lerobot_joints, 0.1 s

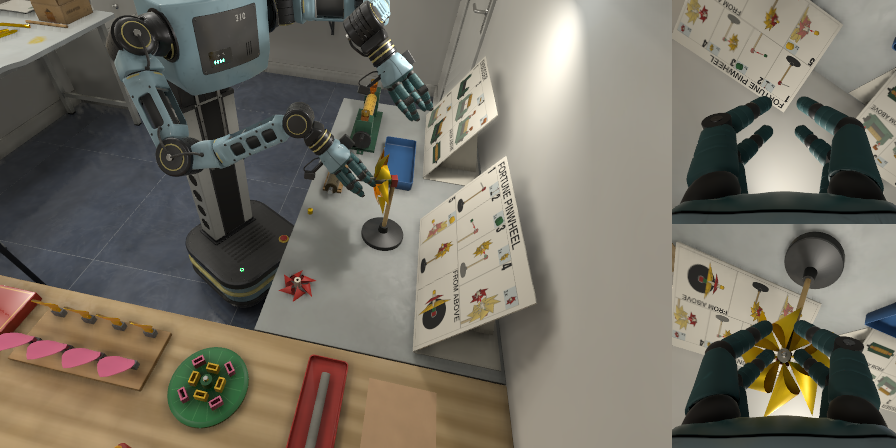R joints 39 13 -40 96 -158 69 84, 619 -14 951, 67 34 -65, -65 69 -31, 21, tips 19 -19 131, 19 18 131, -19 19 131, -19 -19 131. L joints 97 28 -84 89 -129 84 -154, 651 119 1112, 72 15 -68, -60 62 -51, 25, tips 19 21 131, 19 -20 131, -19 -21 131, -19 21 131. Torso joints 690. Base. Camera 998 -602 1535, -42 54 -73, 75 66 6
{"right_j1.pos": 38.8, "right_j2.pos": 13.1, "right_j3.pos": -39.6, "right_j4.pos": 95.7, "right_j5.pos": -158.3, "right_j6.pos": 69.2, "right_j7.pos": 83.8, "right_grip.pos": 19, "right_thumb_x.pos": 18.6, "right_thumb_y.pos": -19.4, "right_thumb_z.pos": 131.3, "right_index_x.pos": 18.6, "right_index_y.pos": 18.1, "right_index_z.pos": 131.2, "right_middle_x.pos": -18.6, "right_middle_y.pos": 19.1, "right_middle_z.pos": 131.2, "right_ring_x.pos": -18.6, "right_ring_y.pos": -19.1, "right_ring_z.pos": 131.1, "left_j1.pos": 97.0, "left_j2.pos": 27.7, "left_j3.pos": -84.2, "left_j4.pos": 89.0, "left_j5.pos": -129.2, "left_j6.pos": 84.3, "left_j7.pos": -154.4, "left_grip.pos": 22, "left_thumb_x.pos": 18.6, "left_thumb_y.pos": 20.7, "left_thumb_z.pos": 131.2, "left_index_x.pos": 18.6, "left_index_y.pos": -20.3, "left_index_z.pos": 131.2, "left_middle_x.pos": -18.6, "left_middle_y.pos": -20.6, "left_middle_z.pos": 130.9, "left_ring_x.pos": -18.6, "left_ring_y.pos": 20.8, "left_ring_z.pos": 131.3, "t1.pos": 690.4, "forward.pos": 0.0, "left.pos": 0.0, "turn_left.pos": 0.0}

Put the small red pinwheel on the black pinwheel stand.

{"right_j1.pos": 38.8, "right_j2.pos": 13.1, "right_j3.pos": -39.5, "right_j4.pos": 95.7, "right_j5.pos": -158.3, "right_j6.pos": 69.2, "right_j7.pos": 83.8, "right_grip.pos": 22, "right_thumb_x.pos": 18.6, "right_thumb_y.pos": -20.7, "right_thumb_z.pos": 131.6, "right_index_x.pos": 18.6, "right_index_y.pos": 20.6, "right_index_z.pos": 131.5, "right_middle_x.pos": -18.6, "right_middle_y.pos": 20.8, "right_middle_z.pos": 131.5, "right_ring_x.pos": -18.6, "right_ring_y.pos": -21.3, "right_ring_z.pos": 131.1, "left_j1.pos": 97.0, "left_j2.pos": 27.7, "left_j3.pos": -84.2, "left_j4.pos": 89.0, "left_j5.pos": -129.2, "left_j6.pos": 84.3, "left_j7.pos": -154.3, "left_grip.pos": 22, "left_thumb_x.pos": 18.6, "left_thumb_y.pos": 20.7, "left_thumb_z.pos": 131.1, "left_index_x.pos": 18.6, "left_index_y.pos": -20.4, "left_index_z.pos": 131.1, "left_middle_x.pos": -18.6, "left_middle_y.pos": -21.0, "left_middle_z.pos": 130.9, "left_ring_x.pos": -18.6, "left_ring_y.pos": 20.9, "left_ring_z.pos": 131.2, "t1.pos": 690.4, "forward.pos": 0.1, "left.pos": -0.1, "turn_left.pos": 0.0}
